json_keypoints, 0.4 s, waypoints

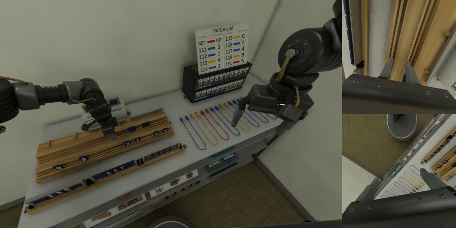R 349 -263 405, 0 0 -100, 30 95 0, 110. L 548 270 115, -1 0 -100, 94 34 -1, 32. Camera 130 -5 708, 68 -4 -73, -6 -100 0
{"right": {"points": [349.2, -263.6, 525.4, 330.1, -325.3, 405.1, 368.7, -201.2, 405.6]}, "left": {"points": [549.6, 270.6, 235.1, 572.9, 279.2, 114.9, 523.9, 261.6, 115.4]}}

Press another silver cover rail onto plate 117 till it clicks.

{"right": {"points": [349.4, -263.6, 525.4, 330.3, -325.3, 405.2, 368.9, -201.1, 405.7]}, "left": {"points": [646.6, 338.4, 231.3, 670.8, 347.2, 111.2, 621.8, 329.6, 111.4]}}
